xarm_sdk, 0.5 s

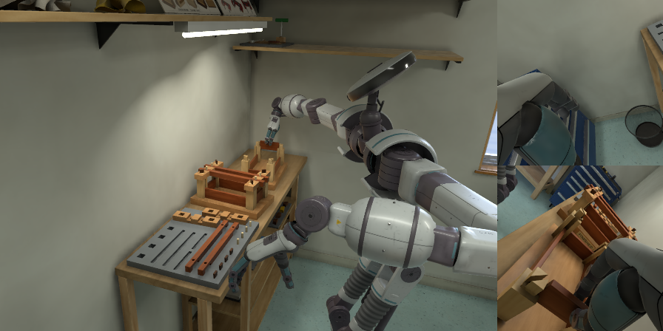R 349 -976 178, 22 -1 -98, 30 95 5, 6, tips 21 44 152, 29 71 155, 6 72 154. L 478 497 266, 0 0 -100, -100 0 0, 119, tips 22 14 152, 30 -130 154, 6 -130 154. Base. Camera 546 1305 920, -3 -93 -37, -100 2 2
right.set_servo_cartesian([349.2, -975.7, 178.1, 176.9, 12.2, 161.8])
right.set_gripper_position(45)
right.move_thumb(20.7, 44.5, 152.3)
right.move_index(28.8, 70.5, 154.6)
right.move_middle(5.6, 71.7, 153.9)
left.set_servo_cartesian([478.4, 496.8, 265.6, 180.0, 0.0, -90.0])
left.set_gripper_position(850)
left.move_thumb(21.5, 13.6, 151.9)
left.move_index(29.9, -129.6, 153.6)
left.move_middle(5.8, -130.2, 154.5)
base.move(0.0, 0.0, 0.0)

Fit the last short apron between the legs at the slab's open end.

right.set_servo_cartesian([349.8, -976.0, 128.5, 177.3, 12.2, 162.1])
right.set_gripper_position(0)
right.move_thumb(23.7, 66.4, 144.3)
right.move_index(28.8, 52.6, 147.5)
right.move_middle(6.6, 64.1, 150.7)
left.set_servo_cartesian([478.6, 496.4, 265.6, 179.9, 0.0, -90.0])
base.move(-0.1, 0.0, 0.0)
